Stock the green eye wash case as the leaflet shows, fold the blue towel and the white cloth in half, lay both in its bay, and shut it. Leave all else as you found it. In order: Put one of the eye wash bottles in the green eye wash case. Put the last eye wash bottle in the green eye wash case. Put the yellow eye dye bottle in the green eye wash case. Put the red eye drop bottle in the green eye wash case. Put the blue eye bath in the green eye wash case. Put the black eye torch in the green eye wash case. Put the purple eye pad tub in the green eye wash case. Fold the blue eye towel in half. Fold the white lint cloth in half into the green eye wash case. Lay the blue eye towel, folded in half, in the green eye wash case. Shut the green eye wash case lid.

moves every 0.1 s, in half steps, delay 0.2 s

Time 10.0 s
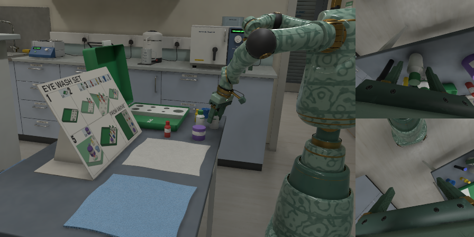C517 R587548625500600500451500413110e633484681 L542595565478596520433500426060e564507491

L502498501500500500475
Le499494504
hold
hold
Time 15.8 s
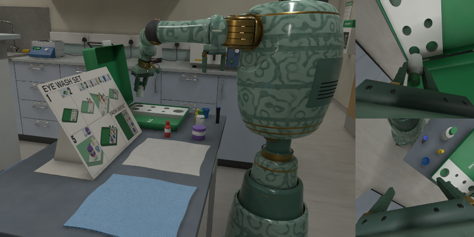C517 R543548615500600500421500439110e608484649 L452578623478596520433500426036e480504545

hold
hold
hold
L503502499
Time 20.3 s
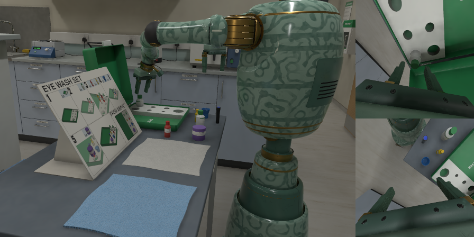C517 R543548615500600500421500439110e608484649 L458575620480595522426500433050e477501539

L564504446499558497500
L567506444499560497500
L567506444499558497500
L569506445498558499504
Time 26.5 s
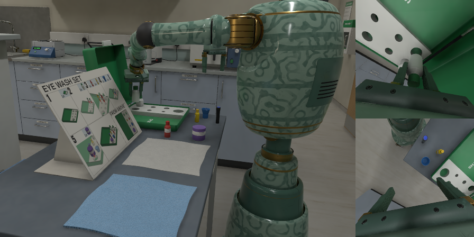C517 R543548615500600500421500439110e607484649 L450581609491596528405500469036e473506527

hold
hold
hold
hold
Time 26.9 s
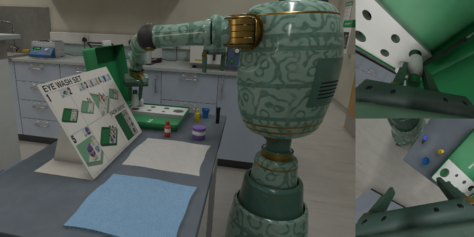C517 R543548615500600500421500439110e608484649 L450584609490595529405500469036e473506528

L503502497
L506506496
L506508496
L506510496
L504510495499500497500
L503508499
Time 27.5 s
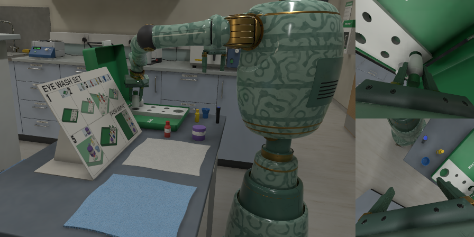C517 R543548615500600500421500439110e608484649 L450585609490595529405500469036e473507528

L499508504500500500500
L498508506
L498508506
L499506504
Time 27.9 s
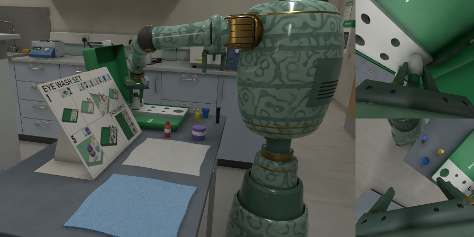C517 R543548615500600500421500439110e608484649 L450588609491596528405500469036e474509529

L500508500
L503510499
L503510499
L501508498
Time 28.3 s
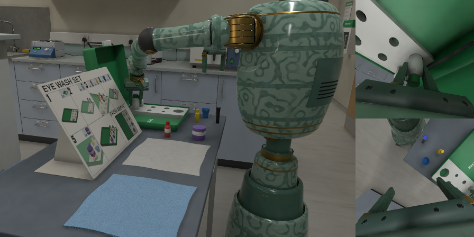C517 R543548615500600500421500439110e608484649 L450590610491596528405500469036e474510530

L501510498
L501510498
L501510498
L500510500
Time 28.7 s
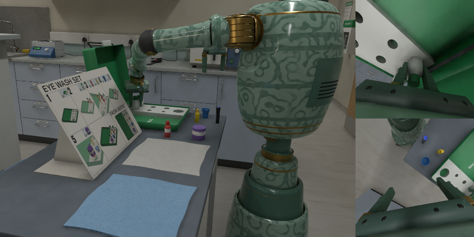C517 R543548615500600500421500439110e608484649 L450592609491596528405500469036e474511530

L502510501
L503514499
L500500500
hold
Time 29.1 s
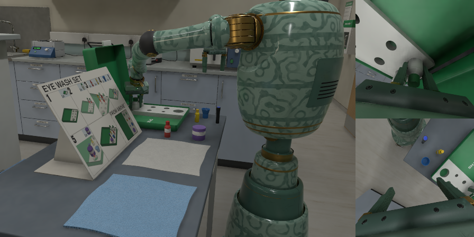C517 R544548615500600500421500438110e607484649 L450593609491595529405500469036e475512530

L500498500
hold
hold
hold
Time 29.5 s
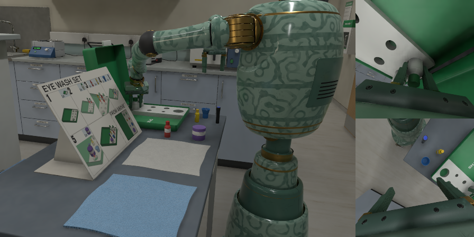C517 R543548615500600500421500439110e608484649 L450593609491596528405500469036e475512530

L502500501500500500515
hold
hold
L501498498
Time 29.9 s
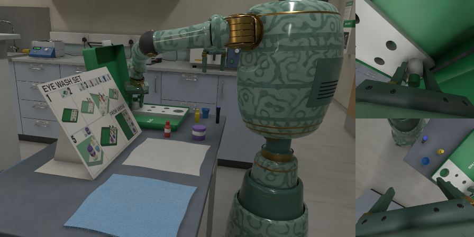C517 R543548615500600500421500439110e608484649 L450593610491596528405500469051e475512530

L501492498
L501478496
L502458494
L503436491
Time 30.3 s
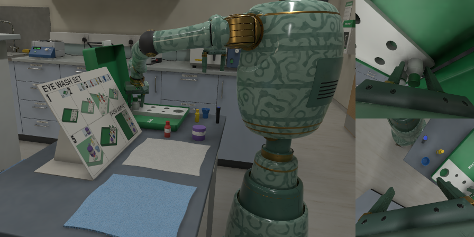C517 R543548615500600500421500439110e608484649 L450592609491596528405500469051e474511529

L513424487500502500500
L529426482496510499500
L554444478494520498500
L583476473491532497500e494476479
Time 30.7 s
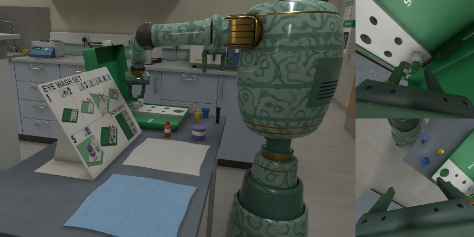C517 R543548615500600500421500439110e608484649 L453577606492596528404500472051e472503523

L601500468488540498500e497484484
L609508469486544497500
L610508467486544497503
L610508467485544499500
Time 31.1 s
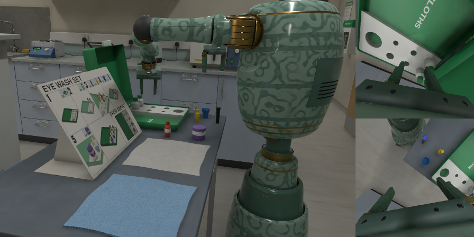C517 R543548615500600500421500439110e608484649 L472575600499598522400499498051e471499519

L608508466487544502500
L608508466487544502500
L608508466487544502500
L607508468489544503500
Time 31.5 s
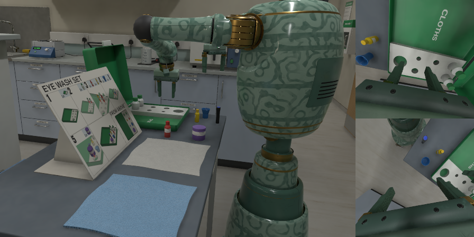C517 R543548615500600500421500439110e607484649 L495576593503599512404499529054e471499521

L605508470488542504500e513492551
L601508470490540505500e515492556
L584506475492534504500
L564504479492526504500
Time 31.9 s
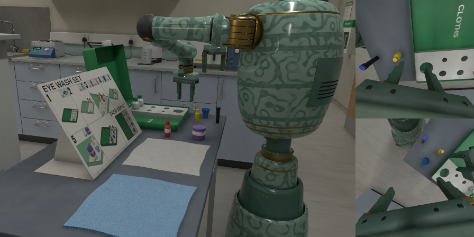C517 R543548615500600500421500439110e607484649 L516578587501600504417499556054e474498531

L540502486495516503500
L519500494
L505500497
hold
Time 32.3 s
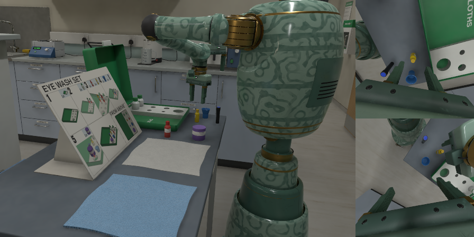C517 R543548615500600500421500439110e607484649 L525579583499600500426499567054e476498537

hold
hold
L501510498
L501522498500502500494
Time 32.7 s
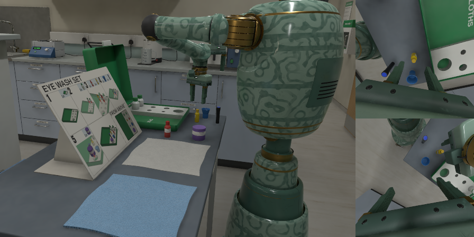C517 R543548615500600500421500439110e608484649 L525579583500600500425500567054e476498537

L501538498
L501550496500500500488
L501556496
L501554496
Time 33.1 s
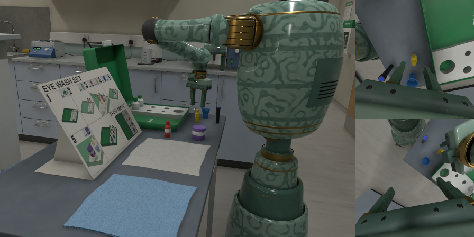C517 R543548615500600500421500439110e608484649 L525586583500600500426500567042e476503538

L501542496
L501528496
L500514500
L500504500500500500497
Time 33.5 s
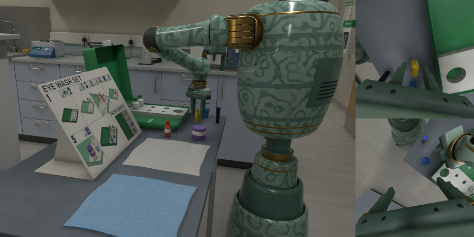C517 R543548615500600500421500439110e608484649 L526596583500600500426500567042e477509539

hold
L501498498500500500476
hold
hold
